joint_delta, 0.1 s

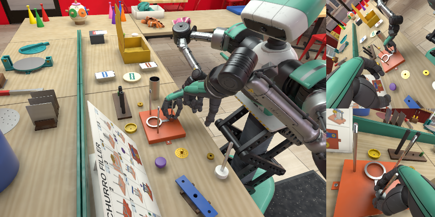R joints 100 50 -108 138 34 -83 131, 449 -88 53, 15 30 -94, 88 -47 -1, 17, tips 15 29 124, 24 58 126, 7 65 126, -10 40 65, -22 39 58. L joints 98 57 -54 93 119 -99 -42, 483 217 318, 0 0 -100, -3 100 0, 45, tips 15 -17 124, 23 -77 125, 6 -77 125, -10 -40 66, -21 -39 59. Torso joints 205. Base. Camera 736 606 690, -26 -74 -62, -95 30 4

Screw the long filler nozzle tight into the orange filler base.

R481449520482522404591483t502521493i497488495m499487495r500500497l501500497 L500500500502500501502501t500501500i500500500m500499500r500500500l500500500 B500500500
